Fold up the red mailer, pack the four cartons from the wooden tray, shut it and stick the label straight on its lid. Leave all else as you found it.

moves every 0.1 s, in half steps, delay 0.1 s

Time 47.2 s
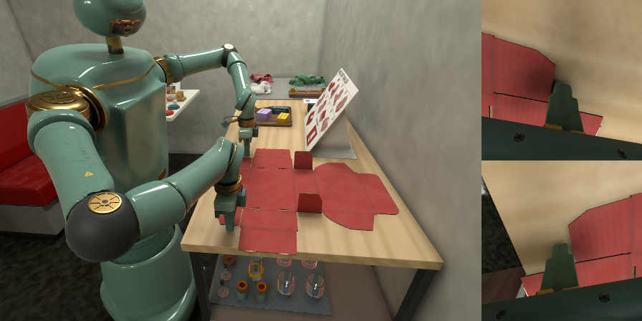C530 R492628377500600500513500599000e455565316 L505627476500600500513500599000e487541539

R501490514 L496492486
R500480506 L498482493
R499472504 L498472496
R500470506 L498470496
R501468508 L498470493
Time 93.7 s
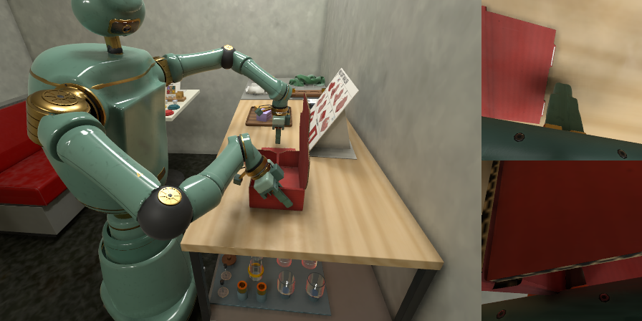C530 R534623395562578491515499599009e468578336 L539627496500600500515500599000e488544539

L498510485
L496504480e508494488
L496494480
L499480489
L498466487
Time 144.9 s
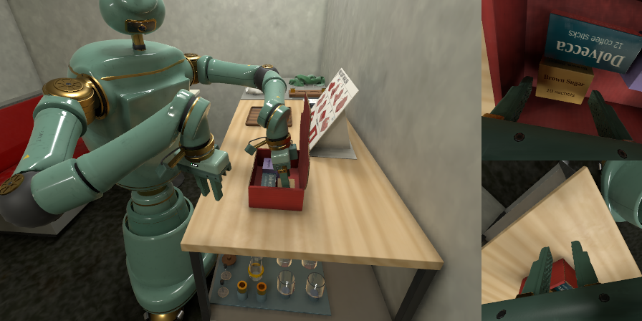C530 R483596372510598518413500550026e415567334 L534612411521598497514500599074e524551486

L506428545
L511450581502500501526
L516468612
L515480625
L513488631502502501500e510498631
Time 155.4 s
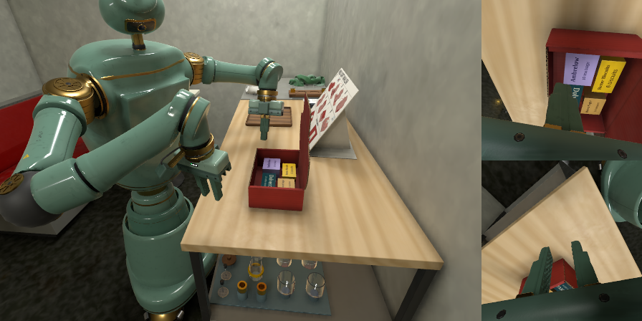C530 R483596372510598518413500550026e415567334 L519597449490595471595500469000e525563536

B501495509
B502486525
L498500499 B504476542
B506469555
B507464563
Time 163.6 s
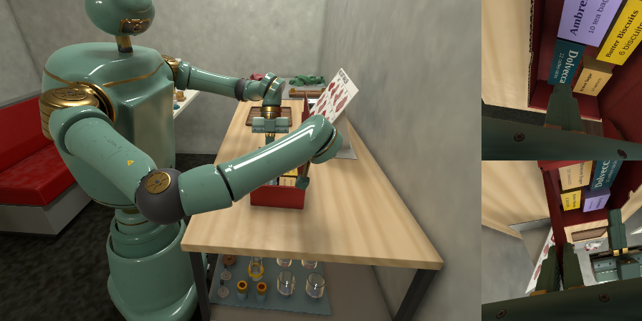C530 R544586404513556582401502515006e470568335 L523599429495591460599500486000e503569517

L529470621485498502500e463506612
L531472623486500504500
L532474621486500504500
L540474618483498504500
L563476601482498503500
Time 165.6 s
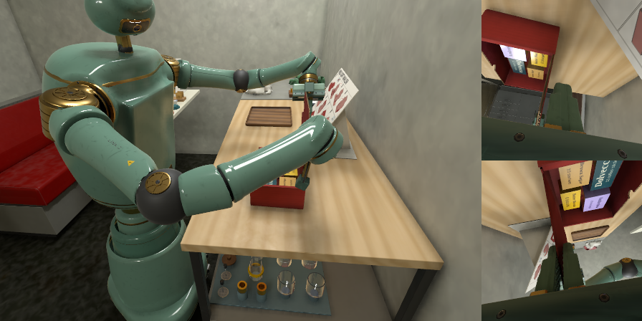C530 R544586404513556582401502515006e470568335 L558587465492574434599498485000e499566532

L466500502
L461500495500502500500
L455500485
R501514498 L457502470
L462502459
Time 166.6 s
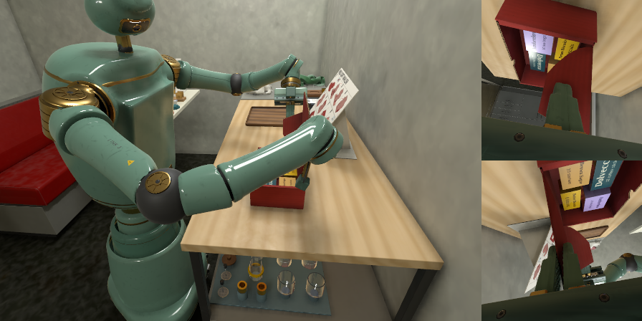C530 R544586404513556582401502514006e470568335 L542587454492575434599498485000e495571536

hold
L500500497
hold
R500514500497502500500 L498502499498500499500
R494510500494502492500 L492506501498498496500
R485508502495502482500 L482510503497498492500
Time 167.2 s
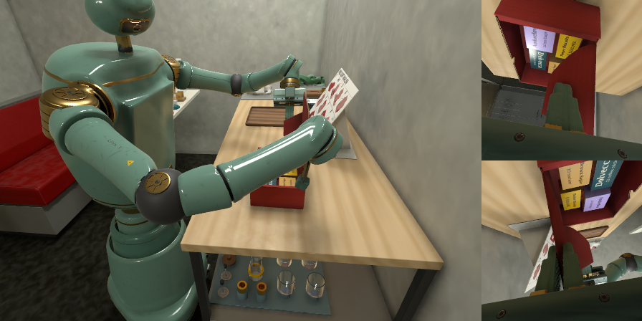C530 R543586405514556581401505514006e469568334 L540587453493574434599496486000e495572537

R478510504493502472500 L473516503498500487500
R472512505492502467500 L472520505498500485500
R472516505492502464500 L473522503498500485500
R472518505492500464500 L476524503498502485500
R473520503493500465500 L477526501498502485500
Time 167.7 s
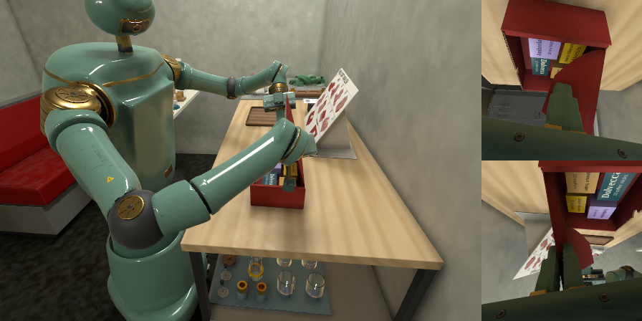C530 R537588405531554578407533514006e461573327 L534592454503574432598484487000e489576542

R475524504495500463500 L480526501498500485500
R476526503495500463500 L482528503498500485500
R476528503493500465500 L483528501496502486500
R479528503494500468500 L486528501496502486500
R482526503495500472500 L489526501498500487500
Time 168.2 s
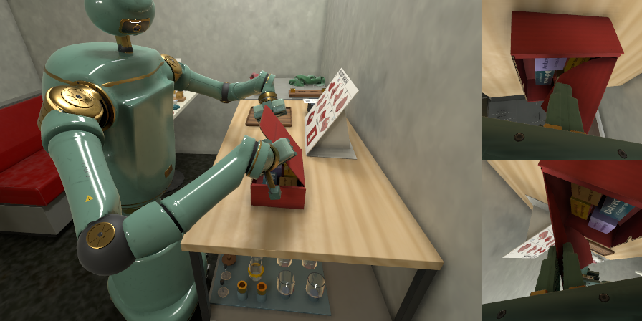C530 R530592407549543576425565512006e447583322 L529600455514571430594469487000e480583548

R489520501496500483500 L494516500499500492500
L498504499
hold
hold
R497512500498500496500 L504488520e494496510
R494514500498500490500 L504470541
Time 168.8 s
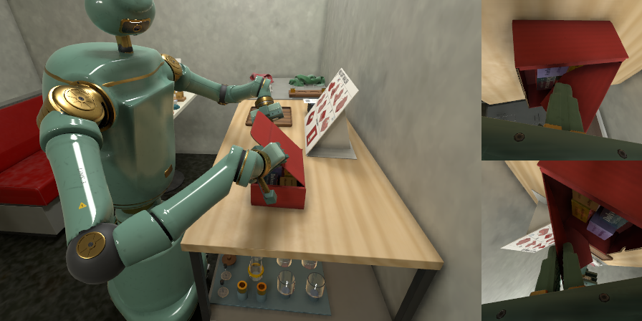C530 R529594407553540575431571511006e444585321 L529602455516570431593465487000e478585549

L499438550507498501500
L491408543513496501500
L484392531518494500500
L477386517523492501500
L475396483523492501500
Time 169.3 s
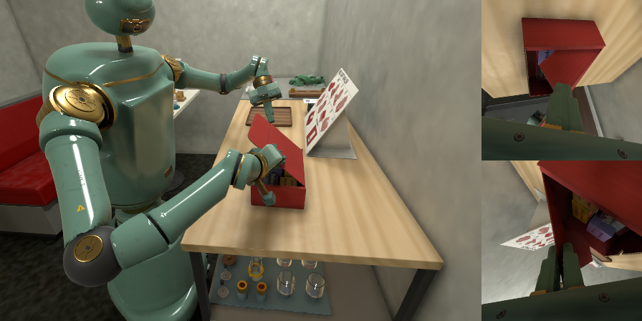C530 R528595407554537575435575510006e442586321 L526581465518576438593467487000e482567555

L474416445521492500500
L477452408517494499500
L481484385511496499500
L483500376508498499500
L485502375507498498500
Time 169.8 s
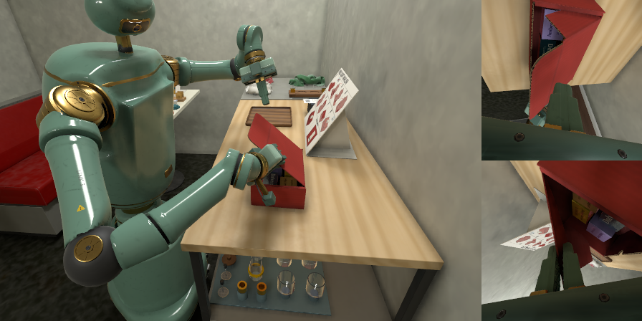C530 R528595407554537575435575510006e442586321 L521566448521585451594469487000e498554538

L483502376505498497500e537478376
L484504382505498497500e525482378
L486504400504498498500e513482397
L491502425504498498500e505486422
L496502459
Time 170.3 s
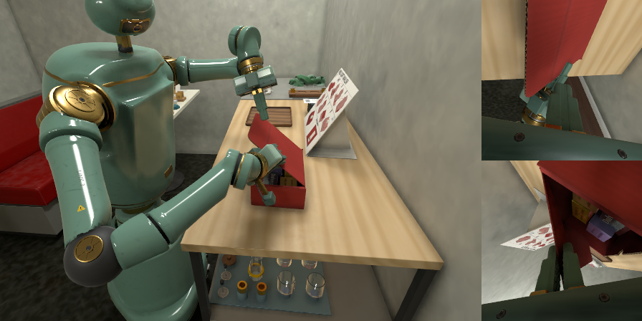C530 R528595407554537575435575510006e442586321 L517567415523588459594469487000e508547503

L499500486
hold
hold
hold
hold
hold
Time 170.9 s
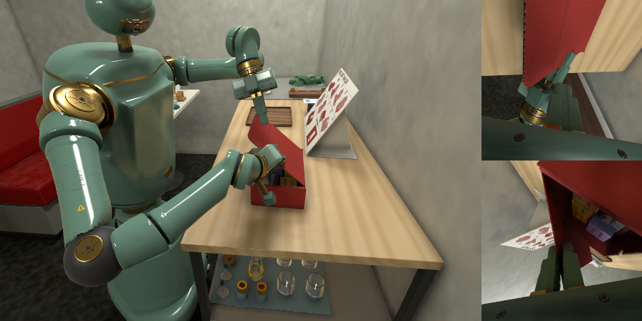C530 R528595407554537575435575510006e442586321 L516567412523588459594469487000e508547502

hold
L502500501
hold
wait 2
L476524506500502500500
L457546513500506500500
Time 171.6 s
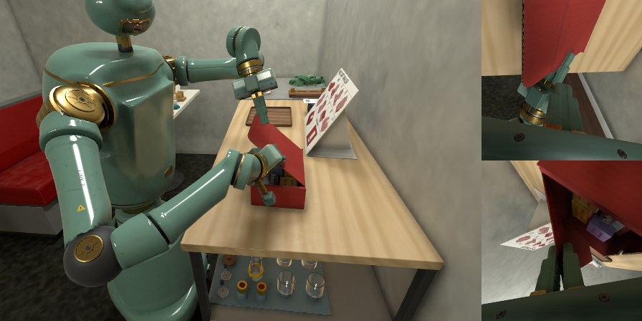C530 R528595407554537575435575510006e442586321 L515569412523588459594469486000e508548502

L460544513
L471530506
R500508497499502502500 L475530504
R500508497498502499500 L475538504
R500508497498502496500 L479552503
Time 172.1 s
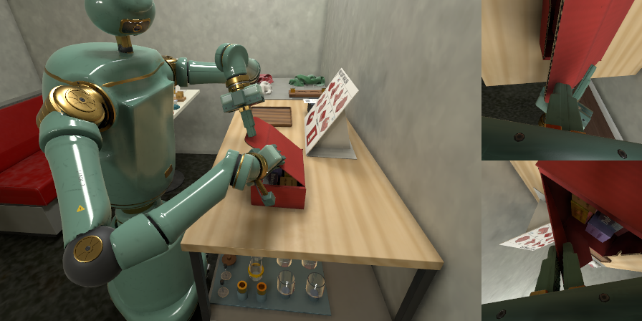C530 R527596407555537575436576509006e442586321 L507579414523588458593468485000e507554505

R500506497500502494500 L485560502
R497504500501502493500 L496560502
R496504502502500491500 L504556501e492552503
R493506502502500491500 L513552498
R492508501501500490500 L520548496
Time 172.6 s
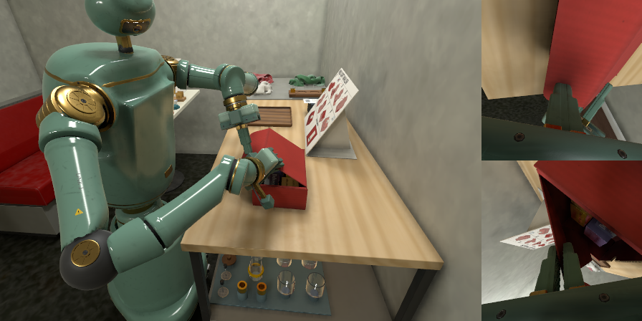C530 R527598407559534574443582508006e439589321 L506594414522588458594469484000e505566506

R490508502499498492500 L525540496500500500500
R490510502499498492500 L527534497
R489512504498498490500 L520530496
R489514504498498487500 L508528499
R489514504499498486500 L500526500
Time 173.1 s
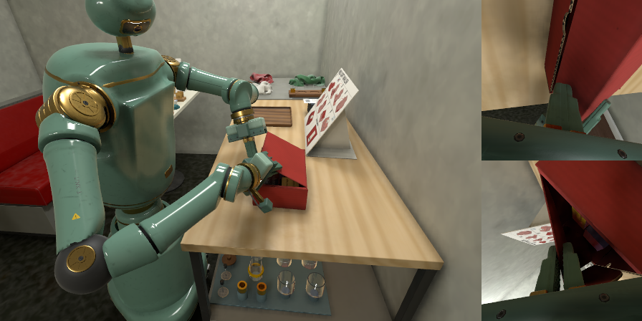C530 R526600407563528573453588506006e436592322 L510602413522588458594469484000e504572507

R489514504499498486500 L493520502
R492510503499498492500 L486498504
L482468505
L488436505
L502424507502500501500
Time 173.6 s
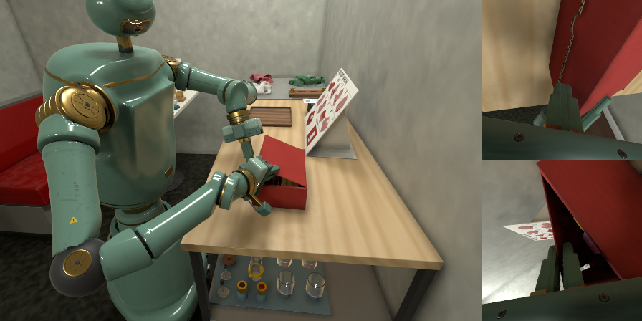C530 R525601407564523573461592506006e433594322 L507600414522588458594469484000e504572507

R497504500500500503500 L528446522512498505500
L554478545523494510500
R497506500 L567498557528494514500e504466514
L567508557526494512500e502478510
L541520541520496507500
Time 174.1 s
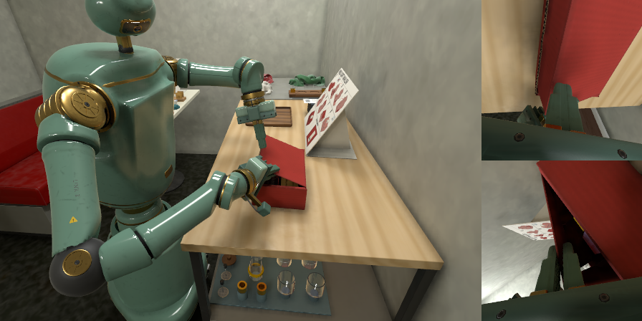C530 R525601407564523573461592506006e433593322 L520591425515596475597480483000e507557509

L514530523511498502500
L501522508504498501500
hold
hold
hold
hold
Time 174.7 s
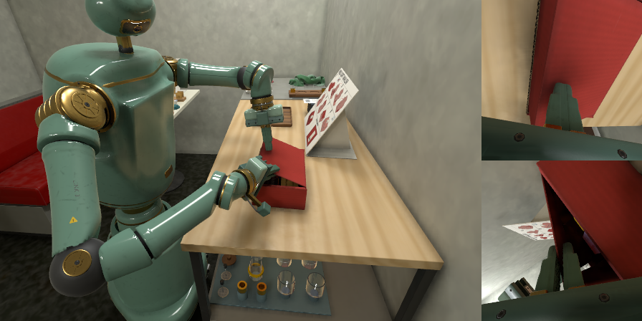C530 R525601407564523573461592506006e433594322 L522596428514597480597483484000e506558510

R496504499500500503514
R491504495500500503511
R485496484
R477490475
R466486463
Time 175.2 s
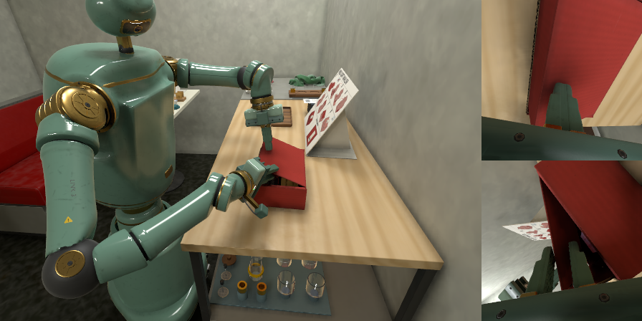C530 R522601404564523573460591506020e430591319 L522595428514597480597483484000e506558510

R457486455500498500515
R457484455
R463486460500500500504 L499502502
R477492477 L496514502
R491496492 L493528499500502500500
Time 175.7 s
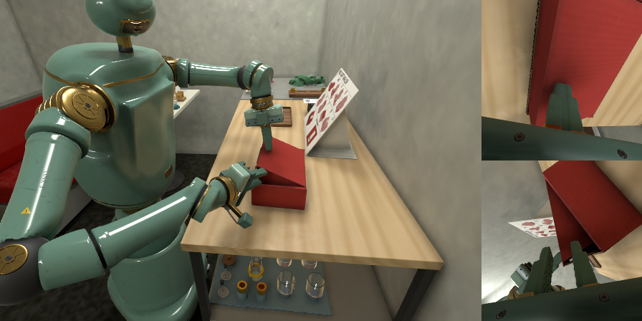C530 R513598394564524573460591506022e421580311 L522596428514597480597483484000e506558510

L492534501
L494536500
L493536502
L493534502
L494532500
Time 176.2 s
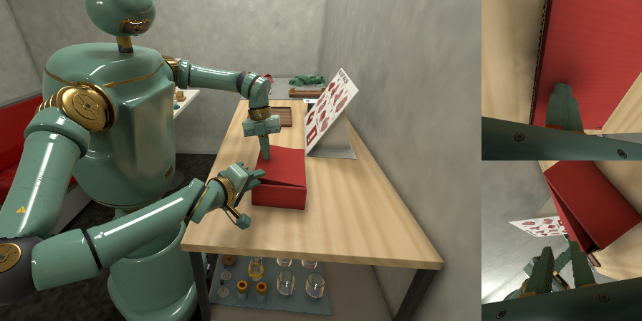C530 R513598393564524573460591506022e420578310 L520605428514597480597483483000e505565511

L496528502
L497518500
L497502500
L500468500
L500440500
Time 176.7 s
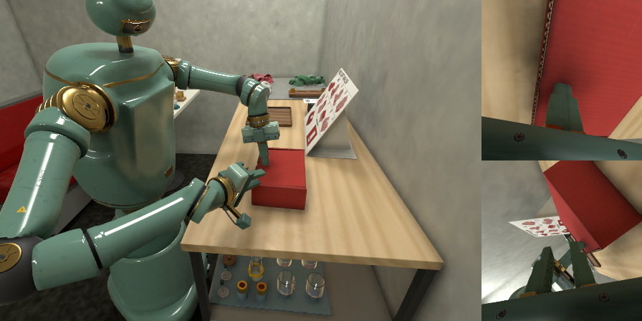C530 R513598394564524573460591506022e420579310 L519607428514597480597483483000e505566511

L500432500
L500444500e505466497
L500468500
L500488500
hold
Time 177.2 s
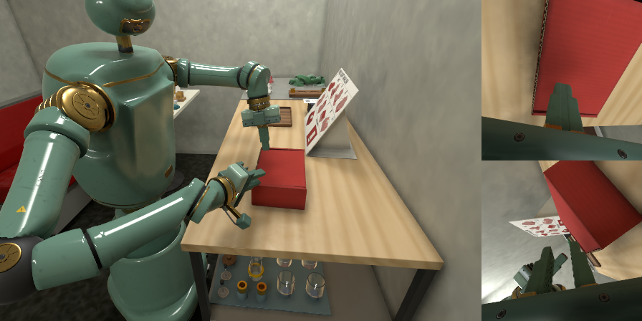C530 R513598394564524573460591506022e420578310 L519596428514597480597483483000e506558510

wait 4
R497500500
hold
hold
hold
R505488491502504528492 L508500531496504502514
R511478478505508558485 L518500564493508502510
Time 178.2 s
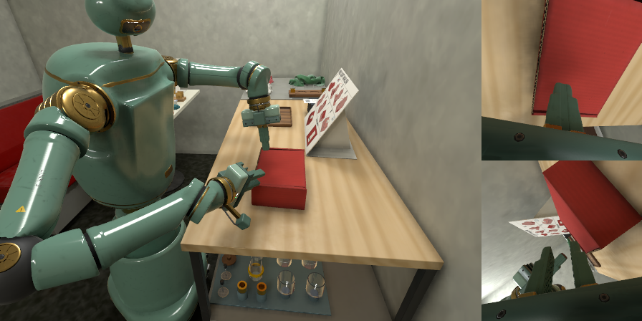C530 R513598393564524573460591506022e420578310 L520596428514597480597483483000e506558510

R515472473507510570500 L530502596490512505500
R514472478506510572495 L536504611489514506504
R516472485497514570500 L539502617486514507500e452532607
R518476495486516565500 L539502619486514507511
R523484504468520555500 L538504621488514505500
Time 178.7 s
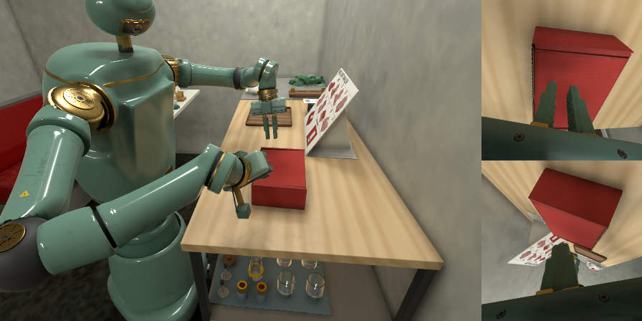C530 R516592388547555569417553514000e431569309 L527596453507595469595484474015e498565535

R527490508453522544500 L538502621488514505505
R527492494451520532500 L538502621489514506500
R524496470460514524500 L537502615489514506504
R517502435471510517500 L530500596490512505500
R514506406477506514500 L523500574493510505500
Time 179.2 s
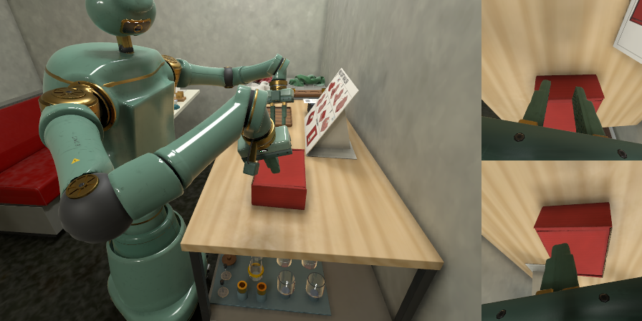C530 R523589386530588537405525517000e455557318 L537597485498590457592485464030e484566554

R510506389478504513500 L513500540
R510506389479504511500 L504500514
R509506404482504508500 L499500502500500500500
R508504430486504507500
R503502463490502505500
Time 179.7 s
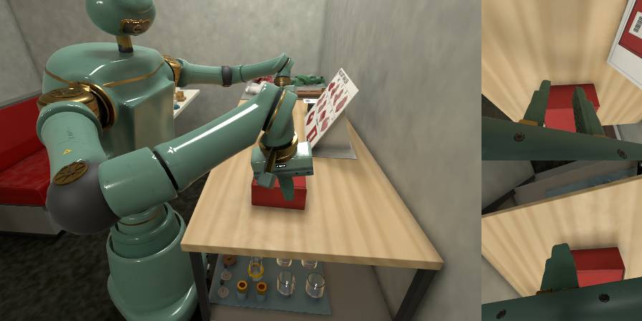C530 R527591358521596517403518518000e453553316 L540597495494589454591486460030e482565556

R501500487
hold
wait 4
L497498500
hold
hold
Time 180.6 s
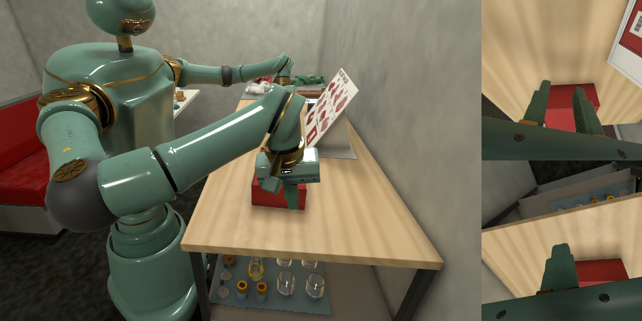C530 R527591355520597514403517518000e453552316 L540597495494589454591486460030e482565556

hold
B500503501
B500512501
B500524500
B501537499
B501547500
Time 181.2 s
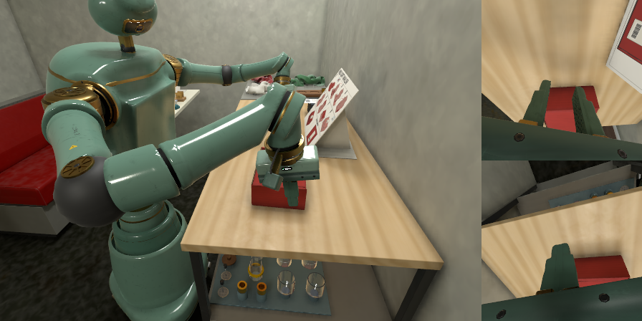C530 R529591362520597514403517518000e455552326 L541597502494589454591486460030e483565566

B501553500
B501555500
B501555499
B501551499
B501544500
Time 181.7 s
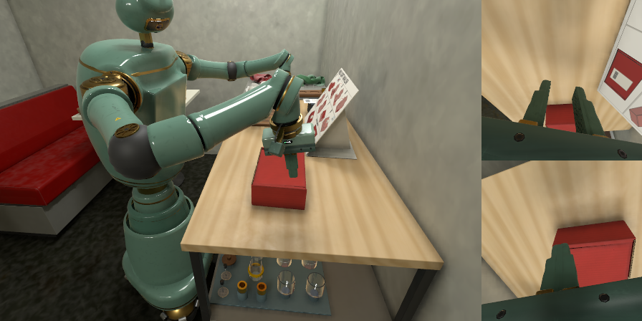C530 R534591390520597514403517518000e460552353 L546597530494589454591486460030e488565593

B500533500
B500521500
hold
hold
hold
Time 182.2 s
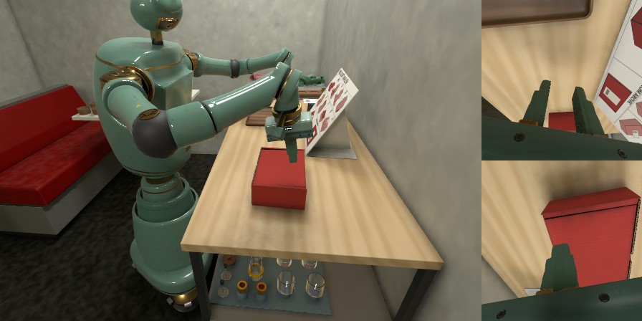C530 R536591402520597514403517518000e461552363 L548597542494589454591485460030e490565603

hold
hold
hold
hold
L512498529501496487500
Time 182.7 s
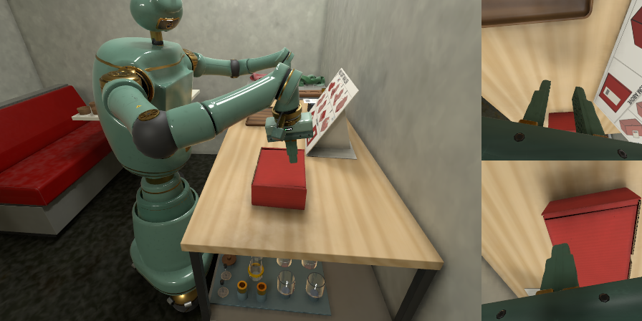C530 R536591402520597514403517518000e461552363 L548597542494589454591486460030e490565603

L528498562498492475500
L540496594498486463500
L548496609500484455500
L552494617499484449500
L555492620499482449500
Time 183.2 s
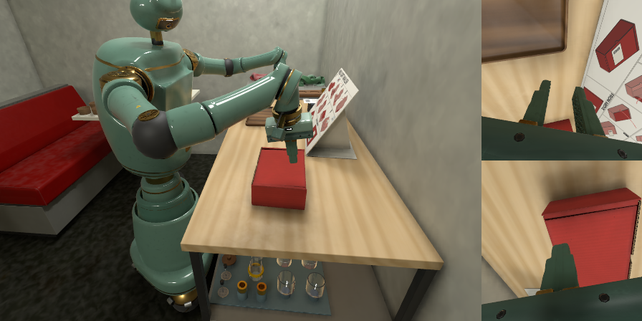C530 R536591402520597514403517518000e461552363 L557597562525586455586459470030e475564614

L555490623499482449500
L553488621499482449500
L552488620498482451500
L550488616498484451500
L542490601499486456500
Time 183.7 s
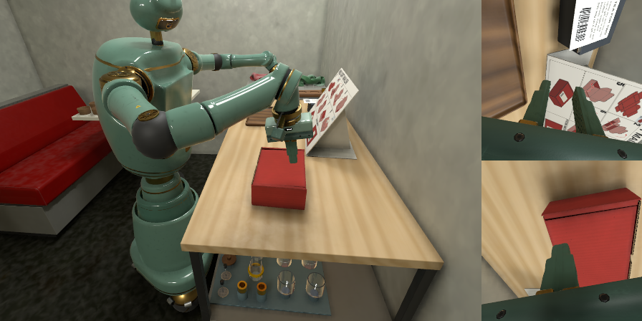C530 R536591402520597514403517518000e461552363 L571594595566565462564425483030e461557621

L532490579499488467500
L519494546500492482500
L507498517
hold
L498500499500498500500
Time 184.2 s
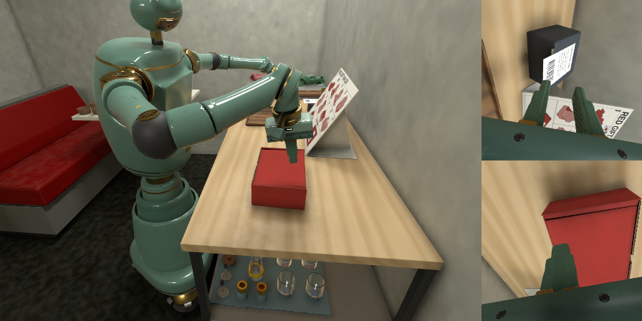C530 R536591402520597514403517518000e461552363 L576593609580550467549414487030e460557622

hold
hold
L502520489494502489497
L508542475487502475495
L514558469485500466500
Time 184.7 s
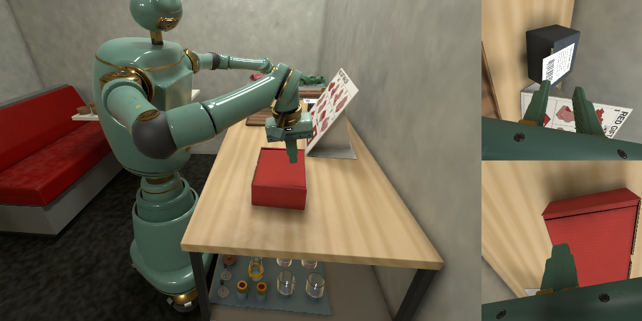C530 R536591402520597514403517518000e461552363 L577596607582545466544411489025e459562621

L515558471486500464500e490648454
L524544476490498475500e506630444
L536526481495498488500e527578451
L543506479e540538463
L540502482498500499475
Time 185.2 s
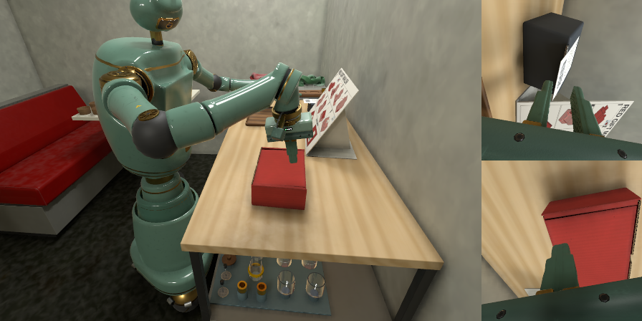C530 R536591402520597514403517518000e461552363 L584608601590523463524403497025e464587610

L523500489
hold
L501500498
hold
L501498498503500500500
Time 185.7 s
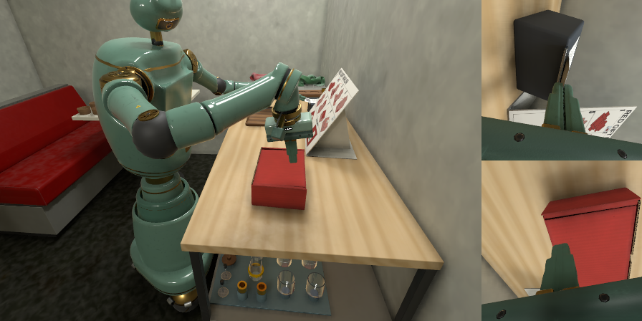C530 R536591402520597514403517518000e461552363 L588608599590523463524403498000e467588608

hold
hold
hold
hold
hold
L489488501
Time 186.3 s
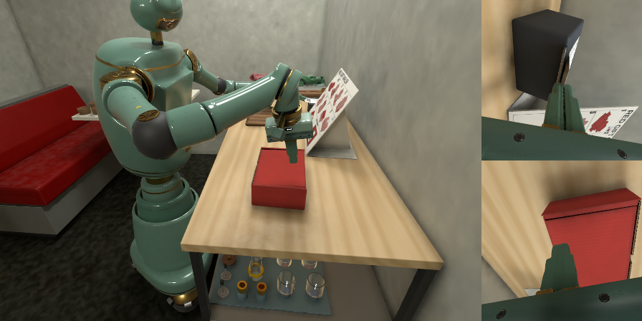C530 R536591402520597514403517518000e461552363 L588608599590523463524403497000e467588608

L479476503
L473460503
L477446499
L478438489499500507500
L473436473500502516500
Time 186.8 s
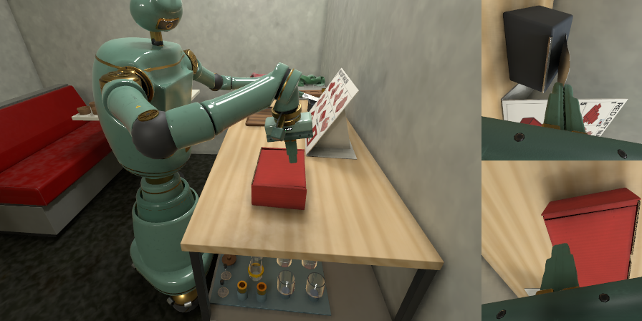C530 R536591402520597514403517518000e461552363 L584600599590523464524403497000e462582614

L457440446499504528500
L441448424497506540500
L431446415496506547500
L429444411498506551500
L430440410499504552500
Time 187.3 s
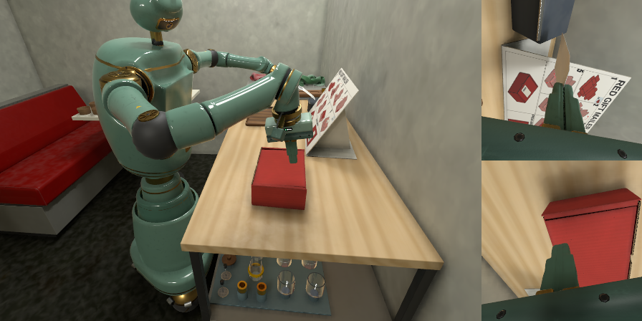C530 R536591401520597514403517518000e461552363 L570583581577549459553416498000e458551623

L430438407499504552500e546540481
L430444401499504552500e574542467
L431452394499506550500
L443472383500506524500
L453492374500504494500
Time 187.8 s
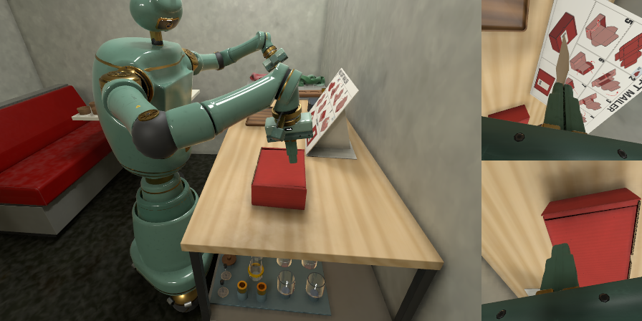C530 R536591402520597514403517518000e461552363 L552569554546576455585447497000e474559616

L460510372499502477500
L463518372497502473500
L466524372497502473500
L468526373498500475500
L466526375498500475500
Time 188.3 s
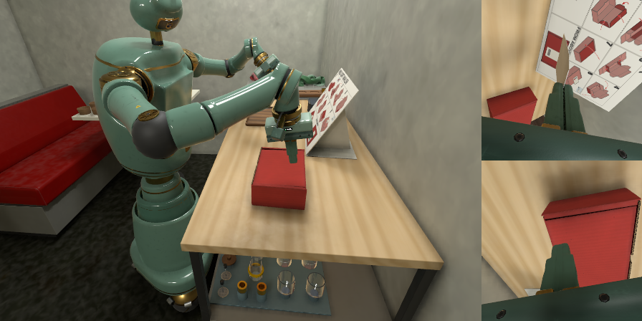C530 R536591402520597514403517518000e461552363 L544573524559567455574433496000e484567608

L466524375497500473500
L466522377498500472500
L466522377498500472500
L465524376498500475500
L465526376498498475500
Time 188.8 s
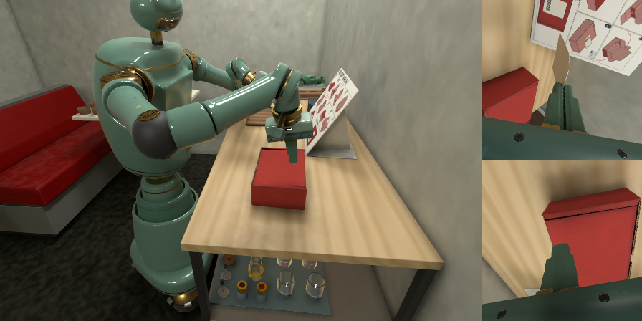C530 R536591402520597514403517518000e461552363 L537580490573551456556417497000e499585580

L468526376500498473500
L468526376500500473500
L465526376500500473500e490520387
L465528376498500475500e487510390
L466530377500500473500e482500391
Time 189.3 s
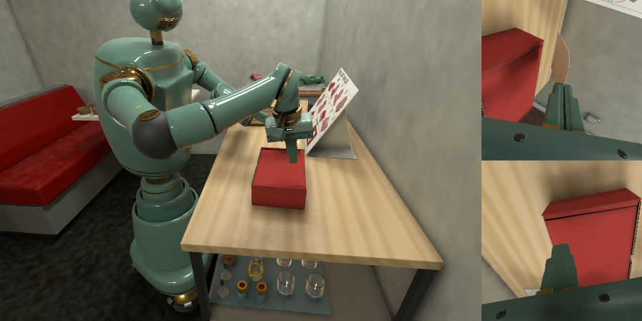C530 R536591402520597514403517518000e461552363 L527588453585530457533406498000e498597540

L468530379501500474500e477494392
L470526389501500477500e475488401
L475522407500500482500e473488415
L486514443501500487500
L496508480
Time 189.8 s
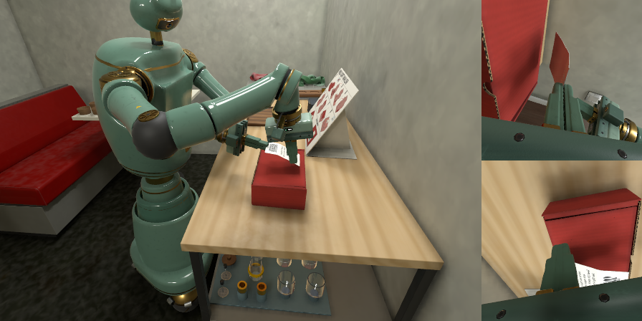C530 R536591401520597514403517518000e461552363 L520594424590512457513401499000e492595516

hold
hold
hold
hold
L502500501
